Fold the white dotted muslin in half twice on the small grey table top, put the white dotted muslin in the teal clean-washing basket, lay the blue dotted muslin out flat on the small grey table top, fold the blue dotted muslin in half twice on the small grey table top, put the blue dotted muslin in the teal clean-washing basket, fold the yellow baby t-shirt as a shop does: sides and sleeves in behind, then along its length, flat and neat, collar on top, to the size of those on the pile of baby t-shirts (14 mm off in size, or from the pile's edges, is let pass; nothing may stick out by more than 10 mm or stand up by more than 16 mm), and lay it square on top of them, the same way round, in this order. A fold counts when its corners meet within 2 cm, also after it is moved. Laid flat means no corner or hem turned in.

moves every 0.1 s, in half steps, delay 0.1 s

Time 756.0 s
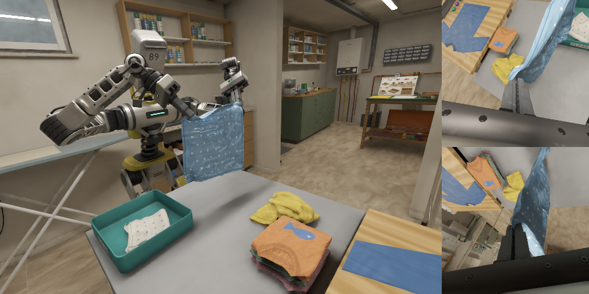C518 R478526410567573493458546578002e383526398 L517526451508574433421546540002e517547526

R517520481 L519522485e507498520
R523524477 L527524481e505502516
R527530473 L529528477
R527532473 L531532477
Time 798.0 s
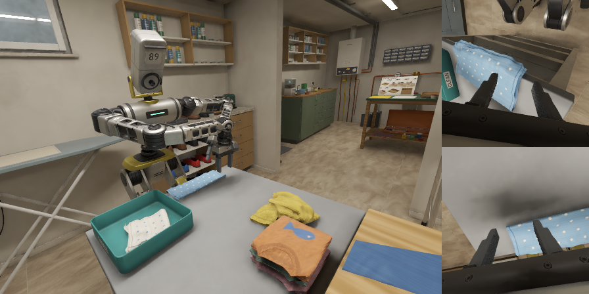C518 R498601471493599507428500430059e436547438 L482603503466581451564558551059e505539599

hold
hold
R498506504 L498504496
R496512510500498500497 L494510494500500502500
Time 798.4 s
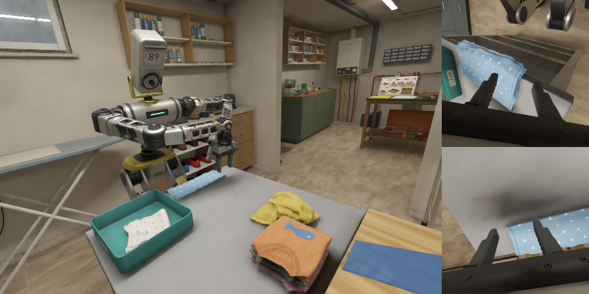C518 R498601471493599507428500430059e436548438 L482603503466580451564558551059e505539599

R497518514498498502500 L492516492500500506500
R497520518498498502497 L491518488498500506500
R495524520498498502500 L489520486498500506500
R493524520498496502497 L487520487498500506500
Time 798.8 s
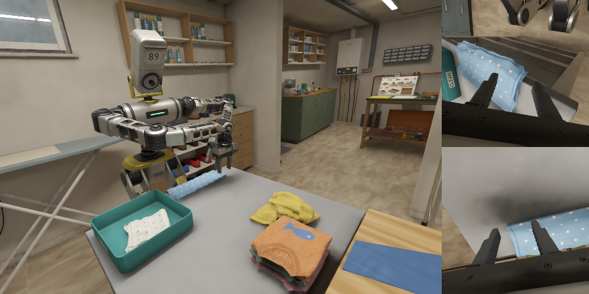C518 R497605475492599506429498429053e437550441 L480607501463578450561561550059e507543596

R495524520498496502500 L487522489500498506500
R495524520498498502500 L489522488500498506500
R497518512 L491516488
R500512504 L494512490
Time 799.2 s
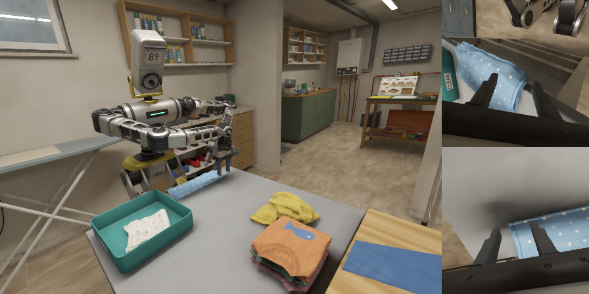C518 R496610479490599505431496428050e438552444 L477611498460577450558564551059e508548593

R500510500 L494512492
R500510500 L494512494
R500510500 L496510492
R500510500 L496510492
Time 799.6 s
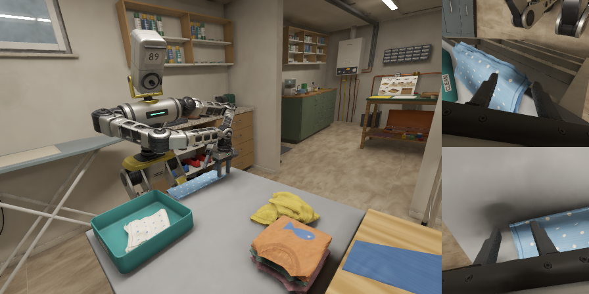C518 R496612479490599505431496428050e437553444 L476614497460577450558564551059e508550592

R500508500 L494510492
R500508500 L494510494
R500508500 L496508494
R500506500500500500495 L498506496500500500494
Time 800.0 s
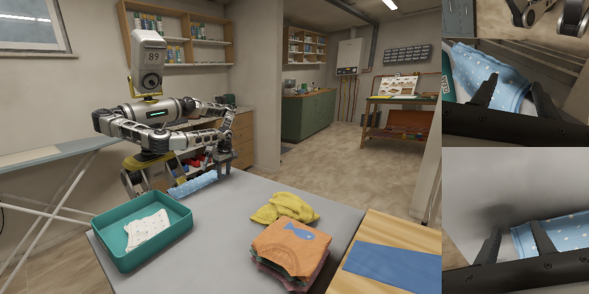C518 R496614479490599505431496428050e437554445 L475616495460577450558564551059e509553590

R498504498
R496504496500498502494 L500502500500500500494
R494504494498500502500
R494504492498500502495 L500500500500500500494
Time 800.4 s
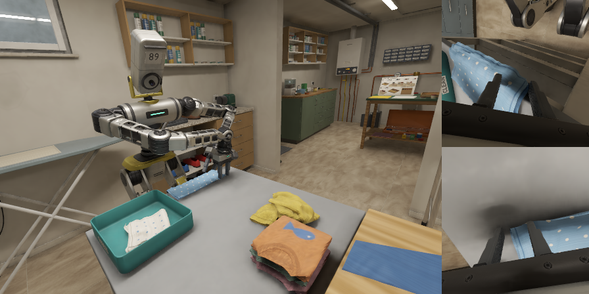C518 R496614479490599505431497428040e437554444 L475617495460577450558564551047e509553590

R494504492498500502500
R494504492498500502495 L500500500500500500494
R492504490
R492504490496500504494 L500500500500500500495
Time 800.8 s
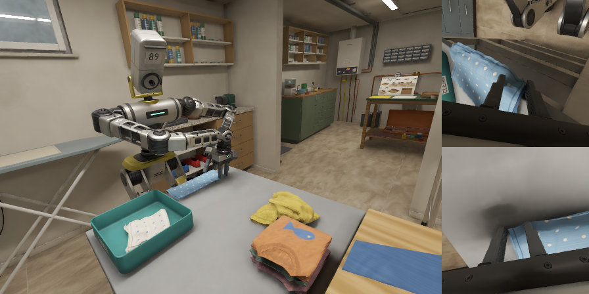C518 R495614478490599504431496428031e437554443 L475617495460577450558564550035e509553590

R494504492
R494504492496500504490 L502498500500500500494
R492504490496500504490
R494504490496500504497 L502498500500500500490
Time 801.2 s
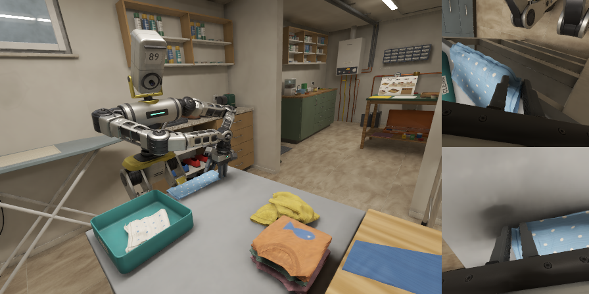C518 R494614477489599503431494427016e437554443 L475616495460577450558564551024e509553590

R494504490 L500498502500500500490
R494504490498500502495 L500498502500500500497
R492504490 L500498500
R494502492498502502497 L502498500500500500496
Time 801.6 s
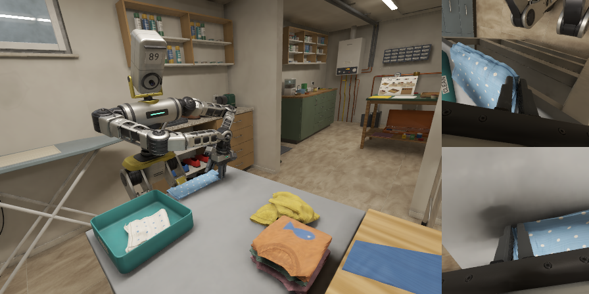C518 R494614476488599502432493427008e436554442 L475616495460577450558564551011e509552590

R494502492
L502498502500500500495
R498502496500500500500
L502500502
